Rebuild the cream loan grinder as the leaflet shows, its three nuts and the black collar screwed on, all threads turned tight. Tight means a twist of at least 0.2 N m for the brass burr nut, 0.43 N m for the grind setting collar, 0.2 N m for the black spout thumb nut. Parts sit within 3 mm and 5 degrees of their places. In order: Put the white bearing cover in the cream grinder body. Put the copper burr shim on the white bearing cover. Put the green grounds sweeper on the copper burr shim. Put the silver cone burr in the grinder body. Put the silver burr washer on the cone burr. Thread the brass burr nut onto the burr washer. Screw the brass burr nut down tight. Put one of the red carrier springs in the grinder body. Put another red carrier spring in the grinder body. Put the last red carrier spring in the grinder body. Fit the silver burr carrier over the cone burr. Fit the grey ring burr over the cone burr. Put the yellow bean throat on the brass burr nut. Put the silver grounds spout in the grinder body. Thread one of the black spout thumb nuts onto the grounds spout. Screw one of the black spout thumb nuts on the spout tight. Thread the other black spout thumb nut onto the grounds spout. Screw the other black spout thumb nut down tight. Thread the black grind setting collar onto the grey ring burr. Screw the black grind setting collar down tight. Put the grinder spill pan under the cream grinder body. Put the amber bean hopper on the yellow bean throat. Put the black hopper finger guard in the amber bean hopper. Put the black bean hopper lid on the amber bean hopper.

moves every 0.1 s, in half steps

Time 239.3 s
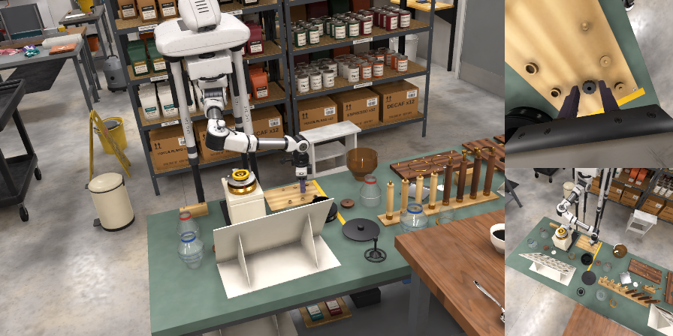C530 R526776683500600500513500599035e441692665

hold
hold
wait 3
R500488500
R498474501500498500500
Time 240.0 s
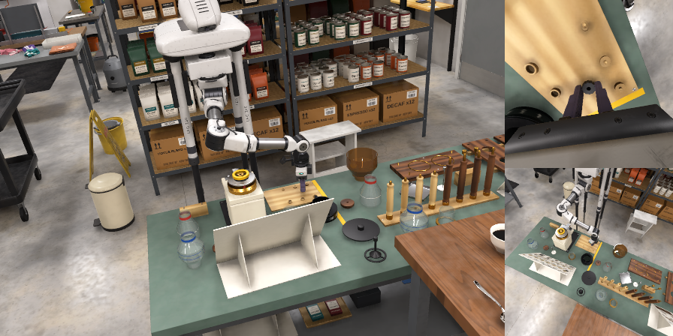C530 R526775683500600500513500599023e441692665

R493454498500492500500
R483438493500482500500
R462430485500464500500
R439430479500444500500e430456498
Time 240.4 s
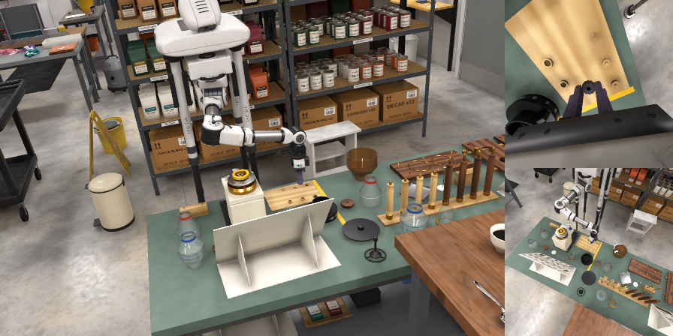C530 R522763681500600500499500600023e436684664

R425432475502430499500
R420432472502424499500
R416434471500420500500
R416436471500420500500
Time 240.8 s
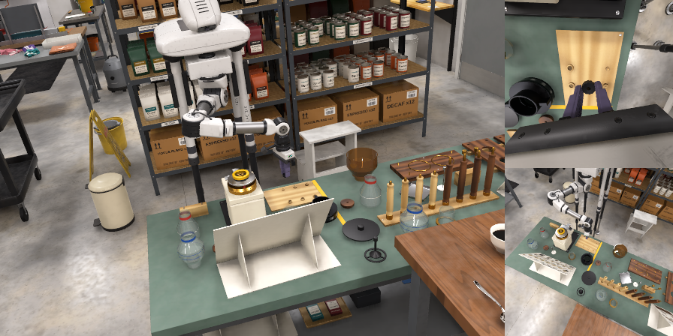C530 R506749676501600500448501585023e417674666

R416436471502420501500
R416434471502420501500
R416434471500420500500
R416436471500418500500e415482543
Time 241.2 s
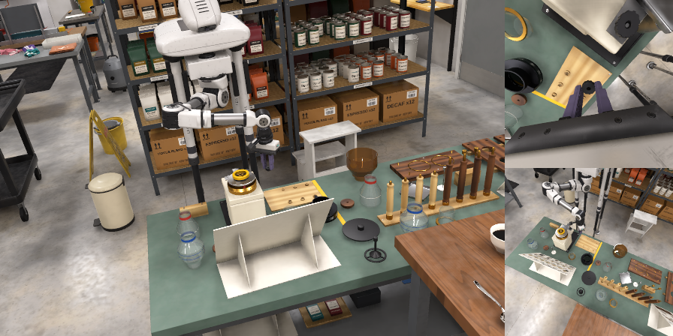C530 R488735670500600500409500542023e397666673

R414440472500416500500
R412446471502416499500
R408456467500412500500
R404468467500406500500
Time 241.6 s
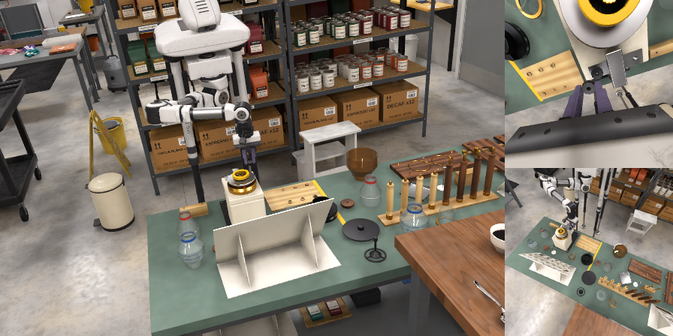C530 R469723664501600500402501482023e380665684

R404480467500406500500
R409492469500412500500
R428510476500430500500
R451526484500452500500
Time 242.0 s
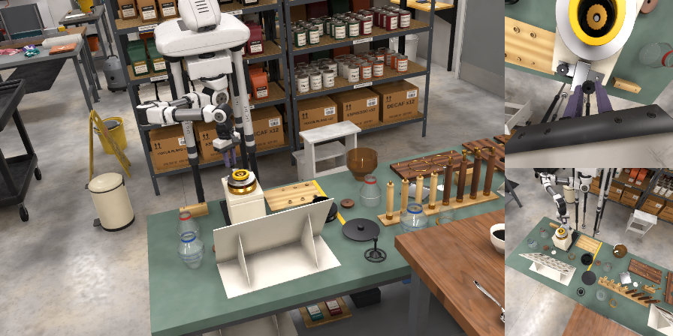C530 R450721657501600500430501428023e367669695

R477530492501474502500
R493526498
R500514500
hold
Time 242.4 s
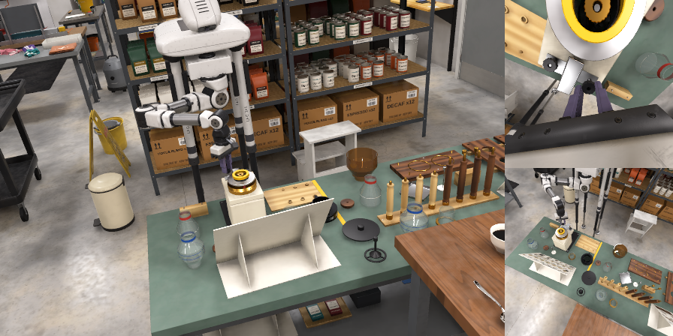C530 R447726656500600501439500421023e366672697

hold
hold
R502502499
R500506500
R500508500
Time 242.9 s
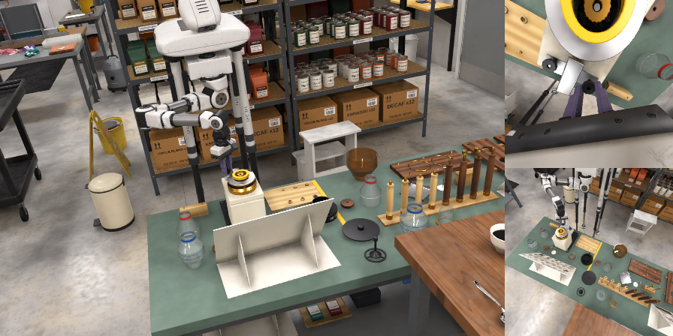C530 R447727656500600501439500421023e366673697

R500510500
R500512500
R500514500
R500514500
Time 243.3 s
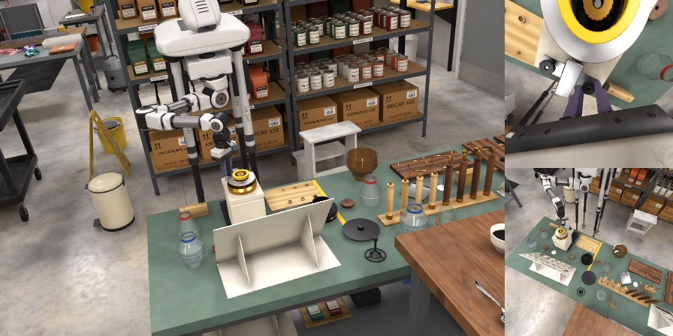C530 R447730656500600501439500421022e366674697

R500512500
R500508500
R500506500
R500506500500500500500
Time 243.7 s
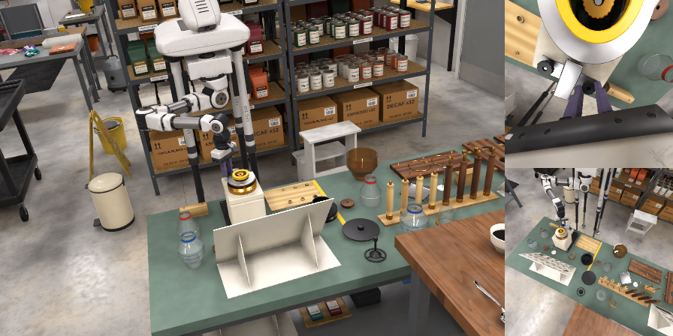C530 R447731656500600500439500421022e366675697

hold
hold
R500504500500548500500
R500502500500598500500
R500502500501620502500e501496498
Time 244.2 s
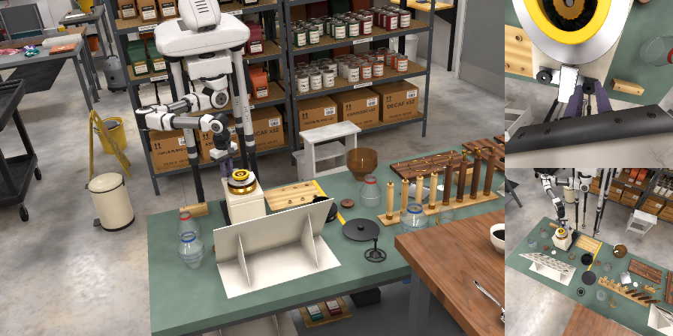C530 R447731656500600500416500445022e366674697

R500502500501622502500
R500502500501622502500
R500502500500622500500
R501502502500622500500
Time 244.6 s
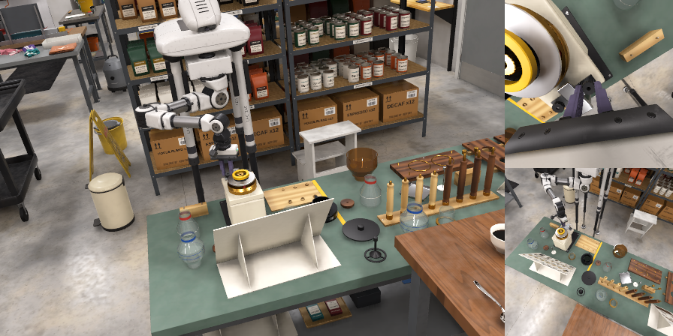C530 R447731656500600500405500530022e366672697

R501502502500622500500
R501502502502620499500
R501502502502620499500
R502502501502622501500
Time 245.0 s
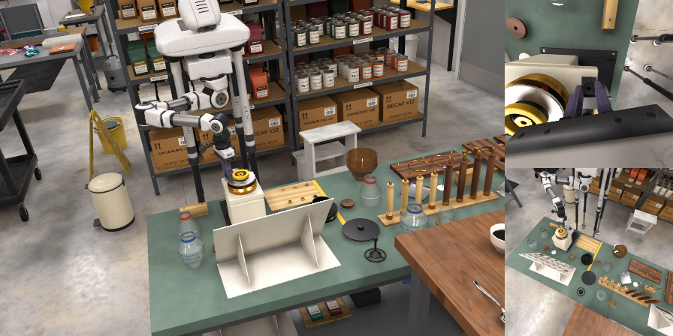C530 R447731656500600500462500593022e366669697

R502502501501622502500e500490500
R502502501500620500500
R502502501500620500500
R502502499500622500500
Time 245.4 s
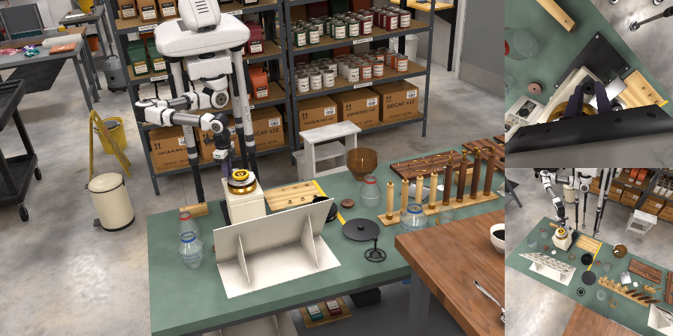C530 R447731656500600500548500588022e366666697

R502502499500622500500
R502502499500620500500e500490500
R502502499500620500500
R502502499500620500500
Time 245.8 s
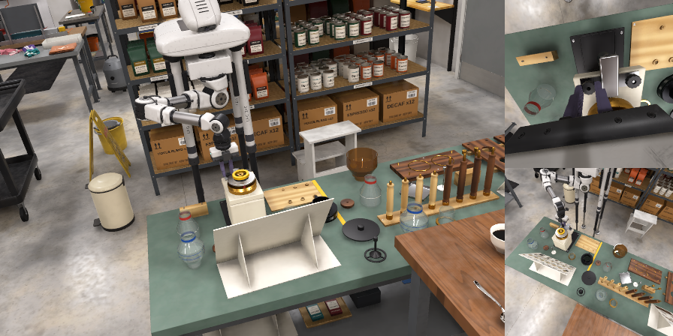C530 R447731656500600500598500519022e367663698

R502502499500622500500
R502502499501622502500
R500502500501620502500
R500502500501620502500e504482501
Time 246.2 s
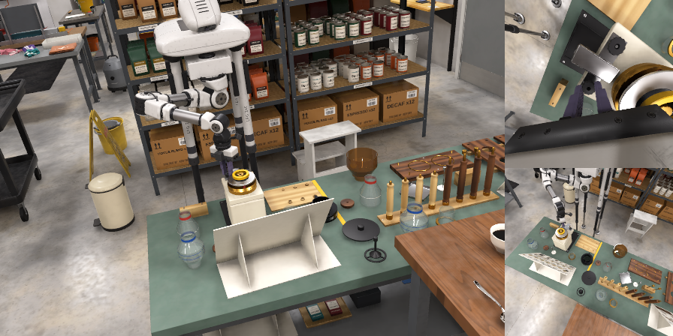C530 R447731656500600500577501436022e368658698

R500504500498622501500
R500504500498622501500
R500504500501612502510
R500504500502572501509
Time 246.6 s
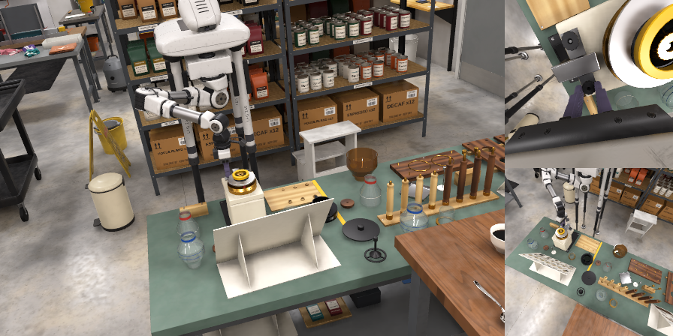C530 R447731656500600500502500400022e369653699

hold
R500504500500504500500
hold
hold
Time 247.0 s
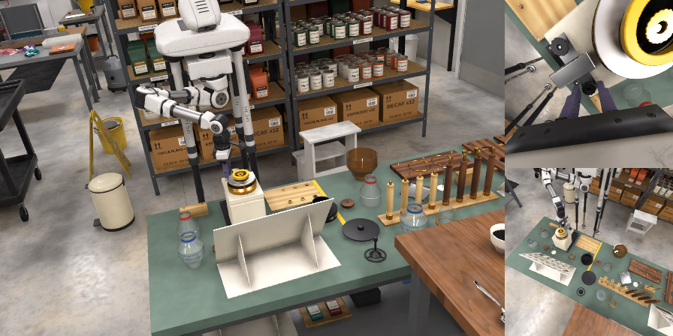C530 R447731656500600500490500401031e369653698

R500498500500492500500
R500498500500450500500
R500498500499406498500
R500500500499384498500e491530499
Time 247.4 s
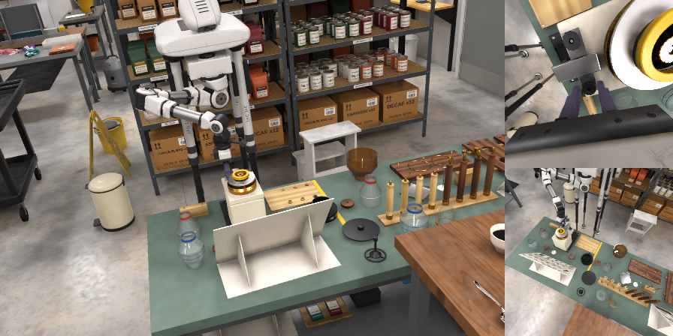C530 R447731656500600500524500403031e369654698

R500500500499380498500
R500500500499378498500
R500500500500378500500
R500500500500378500500
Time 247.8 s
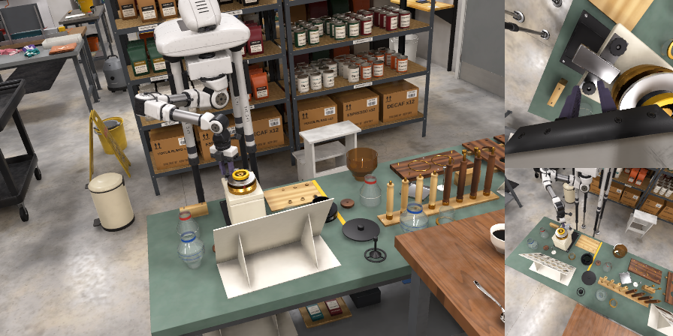C530 R447731656500600500590500457031e367660698

R500500500499378498500
R500500500499380498500
R500500500499380498500
R502500499499378498500e497526497
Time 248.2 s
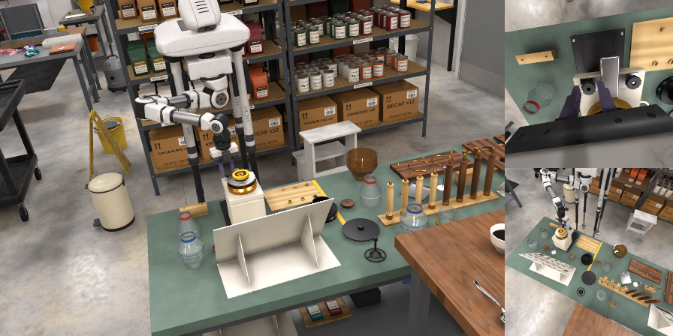C530 R447731657500600500591500542031e367663698

R500500500499378498500
R500500500499378498500
R500500500500378500500
R500500500500380500500
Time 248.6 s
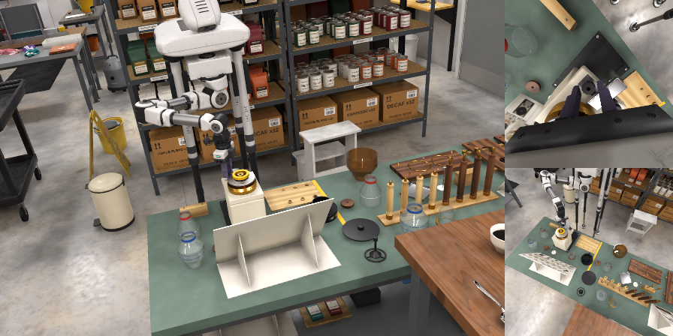C530 R447731656500600500524500597031e366667697

R500500500500380500500
R500500500499378498500
R500500500501378498500
R500500500502378499500e498518499
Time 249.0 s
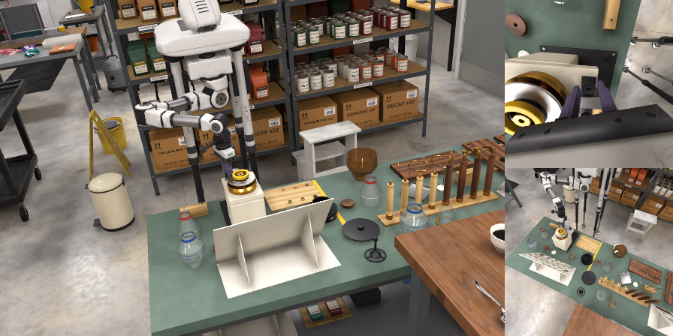C530 R447731656500600500441500580031e366670697

R500500500500380500500
R500502500499380498500
R500500500499378498500
R500502500500378500500
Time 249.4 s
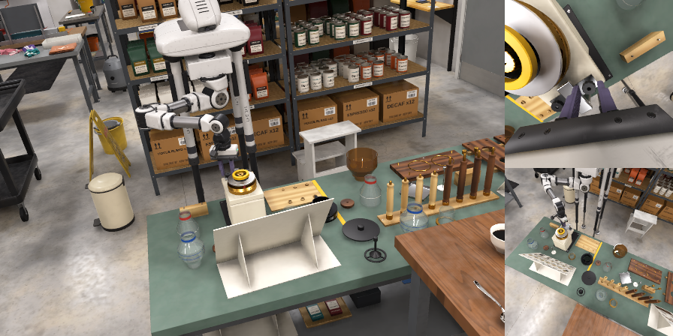C530 R447731656500600500400500505031e366673697

R500502500500378500500
R500502500500378500500
R500502500499388498469
R500502500500428500500
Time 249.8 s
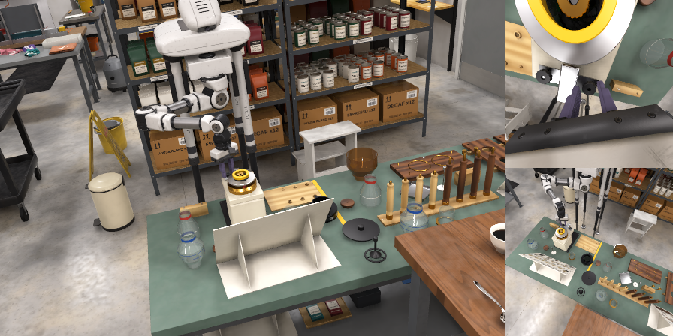C530 R447731657500600500431500427031e366675697

R500500500500472500500
hold
hold
hold
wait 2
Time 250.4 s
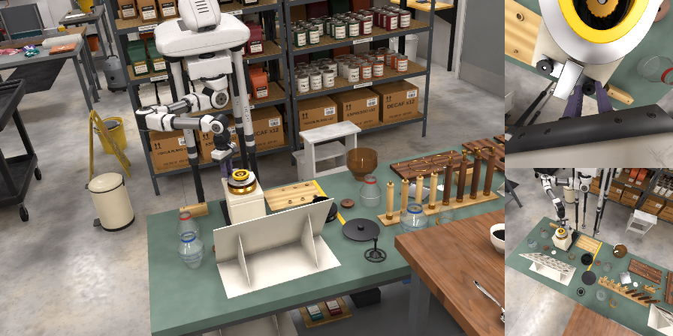C530 R447732656500600500441500419024e366675697

R502500499500550500500e499506498
R502500499500598500500
R502500499500620500500
R502500499500622500500
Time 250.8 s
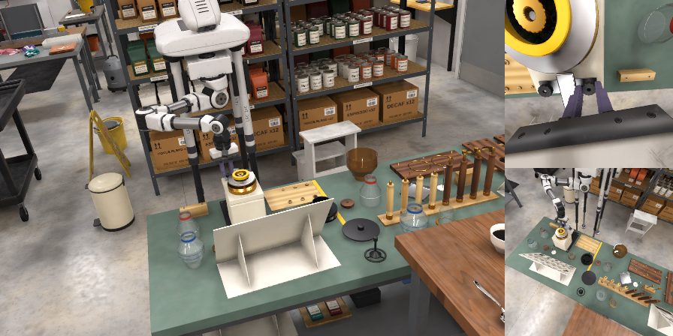C530 R447732656500600500403500474024e366675697

R500500500501622502500
R500500500501622502500
R502500499501622502500
R502500501501620502500
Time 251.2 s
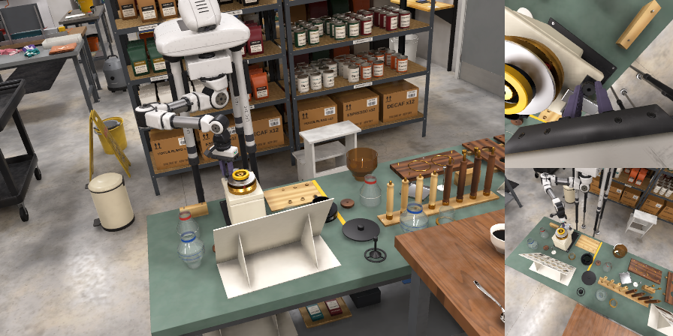C530 R447732656500600500419500558024e366672697

R502500501499620502500e498496501
R502500499499622502500
R502500499500622500500
R502500499500622500500
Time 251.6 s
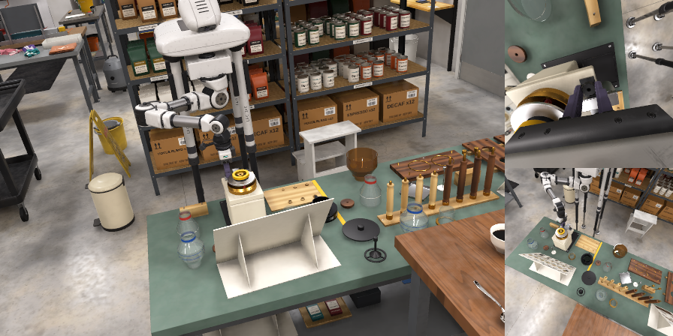C530 R447732656500600500493500600024e366670697

R502500499500622500500
R502500499500620500500
R502500499501620502500
R502500499501622502500
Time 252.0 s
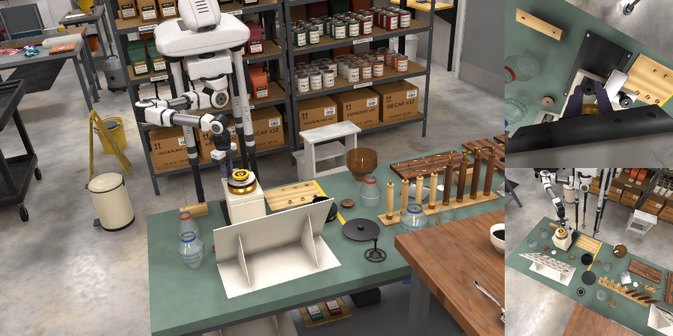C530 R447732656500600500573500568024e366667697

R502500499500622500500
R502500499500622500500
R502500499501622502500e502488499
R500500500501622502500
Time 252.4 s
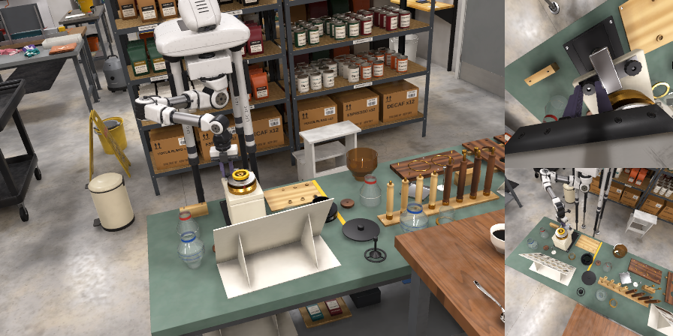C530 R447732656500600501599500487023e367663698

R500500500499620502500
R500500500499620502500
R501500502501622502500
R501500502501622502500
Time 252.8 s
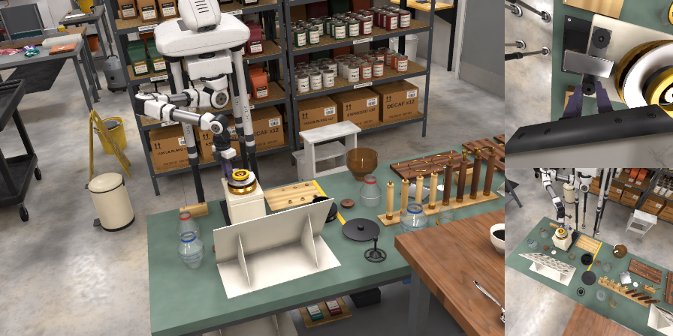C530 R447732656500600500552500415023e367659698

R501500502501622502500e506482500
R500500500502614501510
R500500500502572501508
R500500500500528500500
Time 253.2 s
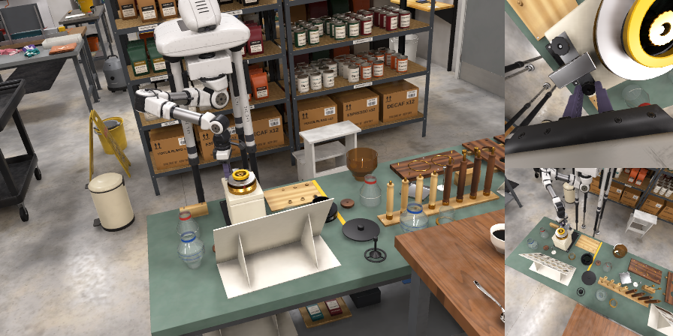C530 R447732656500600500490500400023e369655698

R501500502500504500500
hold
R500500500
R499500498500492500500
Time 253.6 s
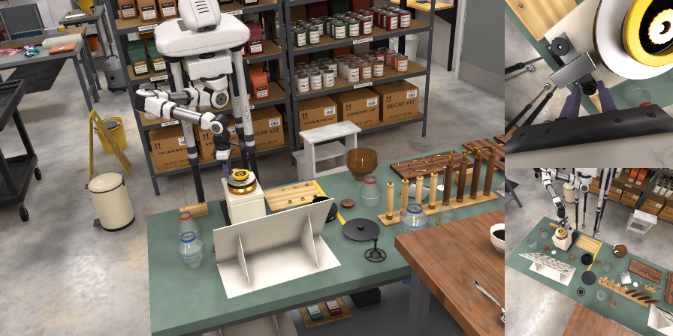C530 R447732656500600500491500400031e368655698

R500498500500452500500
R500494500500406500500
R500496500499384498500
R499498498499380498500
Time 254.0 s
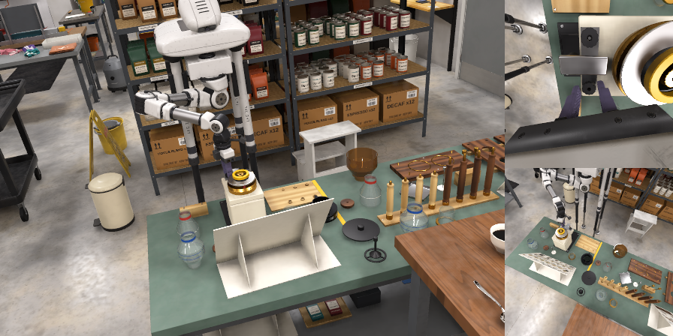C530 R447731657500600500554500416031e368658698

R500500500500378500500e494528495
R500500500500378500500
R500502500500378500500
R500500500499378498500
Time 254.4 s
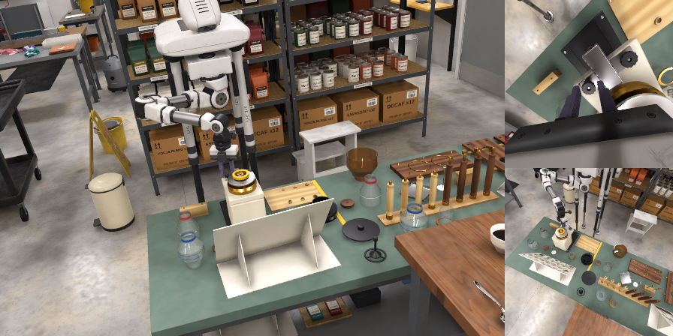C530 R447731656500600500599500489031e367663698

R500500500501378498500
R500500500499380498500
R502500499499380498500
R500500500500378500500e499520496
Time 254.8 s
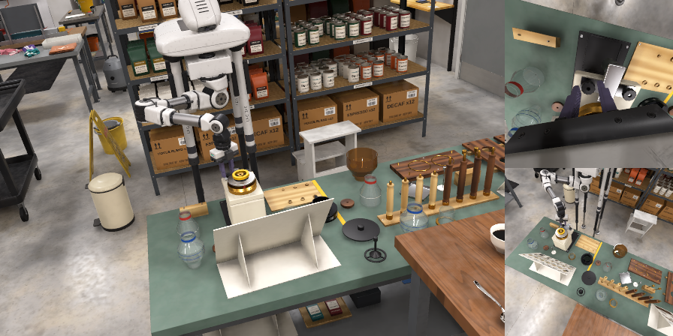C530 R447731656500600500572500569031e366666698

R500500500500378500500
R500500500499378498500
R500500500499378498500
R500500500499380498500
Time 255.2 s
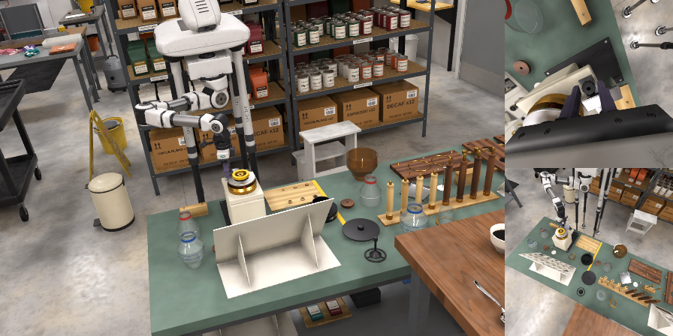C530 R447731656500600500491500600031e366669697

R500500500500380500500
R500500500500378500500
R500500500500378500500e499518498
R500500500501378498500
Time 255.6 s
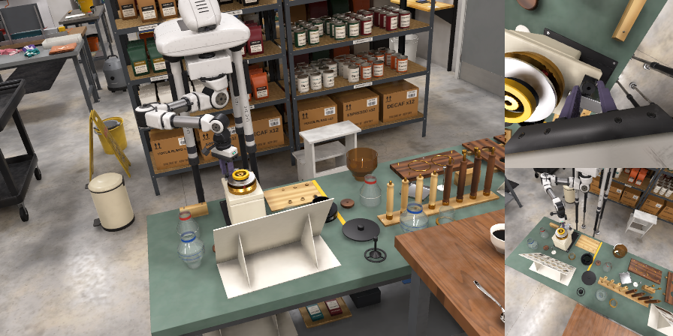C530 R447731657500600500418500557031e366672697

R500500500501378498500
R500500500500380500500
R500502500498380501500
R500502500499378498500
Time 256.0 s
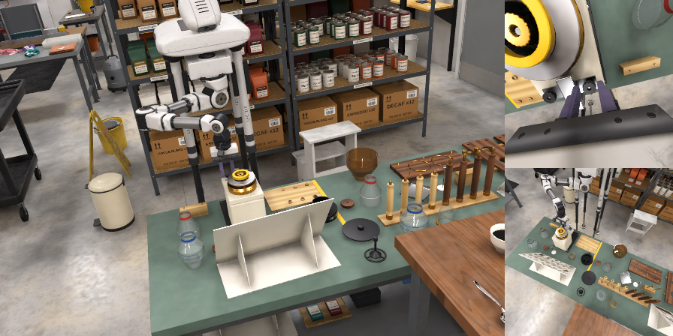C530 R447731657500600500404500472031e366674697

R500502500501378498500
R500502500500386500469
R502502499500428500500
R500500500500472500500
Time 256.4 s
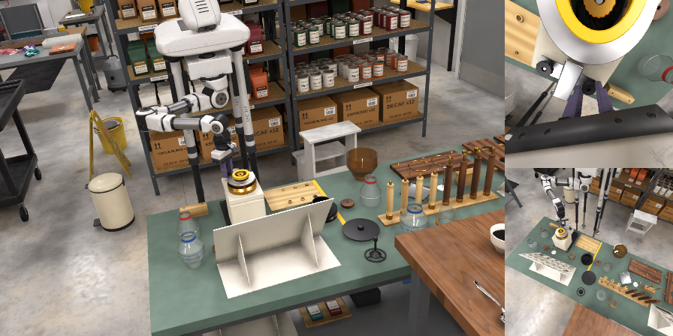C530 R447732656500600500441500420024e366675697

hold
hold
hold
R500500500500550500500e500504500
R500500500500600500500
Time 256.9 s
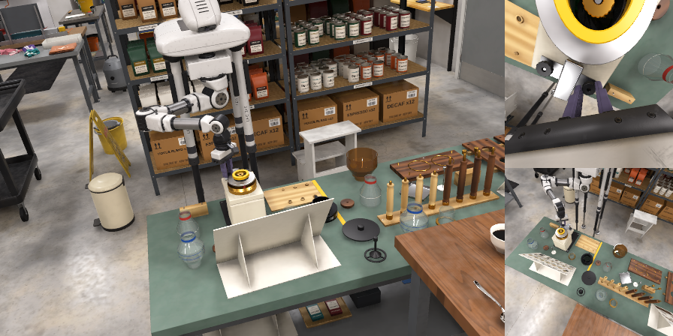C530 R447732656500600500431500427024e366676697

R501500502501620502500
R501500502501620502500
R501500502501622502500
R501500502501622502500e500494500
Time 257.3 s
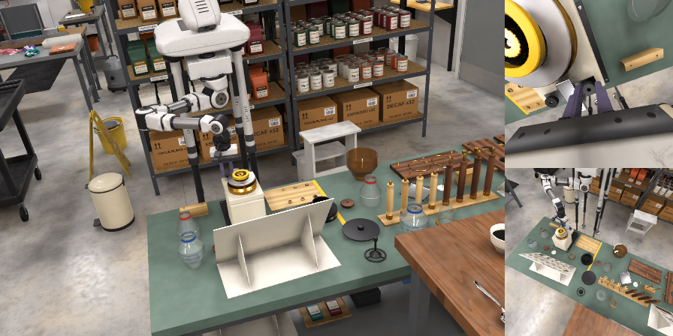C530 R447732656500600500400500507024e366674697

R501500502501622502500
R502500501501622502500
R502500501501622502500
R502500501501620502500
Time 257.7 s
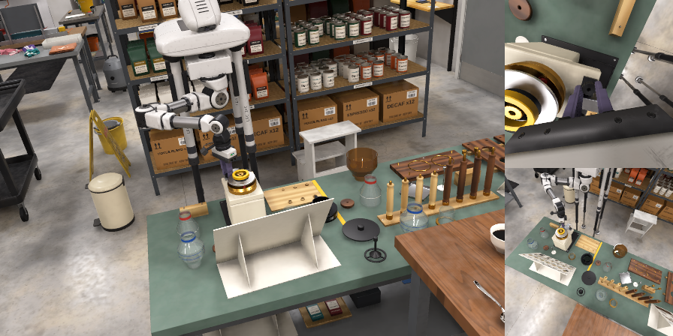C530 R447732656500600499442501582024e366672697

R502500501502620501500
R502500501502622501500e501494498
R502500501500622500500
R502500501500622500500
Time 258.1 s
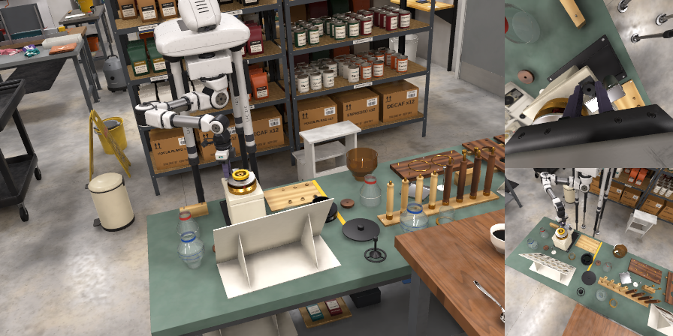C530 R447732656500600500527500596024e366670697

R502500499500622500500
R502500499501622502500
R502500499501620502500
R502500499501620502500
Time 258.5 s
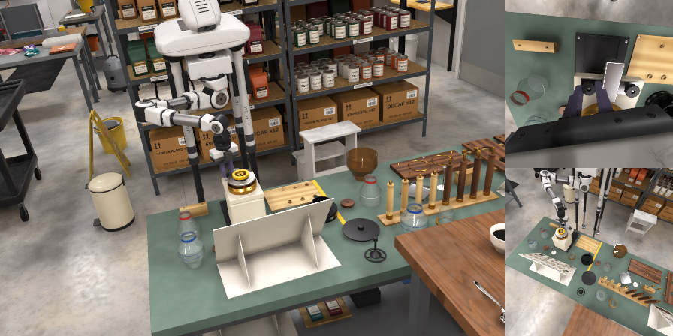C530 R447732656500600500591500541024e366666697

R502500499499622502500e502488499
R502500499499622502500
R502500499501622502500
R500500500501622502500
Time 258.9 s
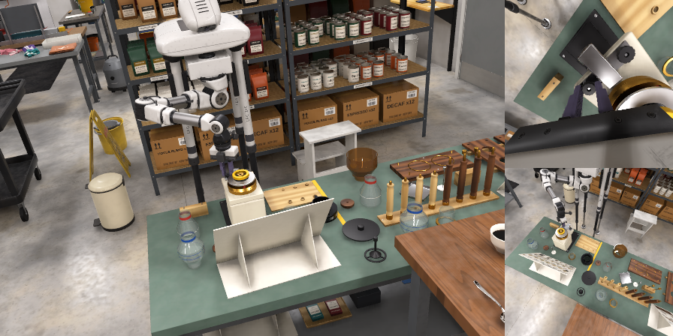C530 R447732656500600500589500455024e367663698

R500500500501622502500
R500500500501622502500
R500500500501622502500e506482498
R500500500501614502510
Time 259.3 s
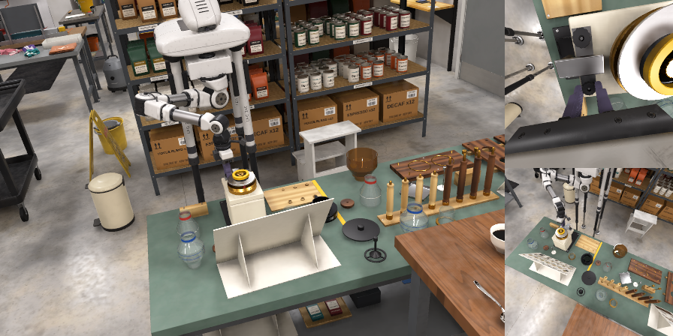C530 R447732656500600499521499402024e367659698

R500500500501572502507
R500500500502528501500
hold
hold
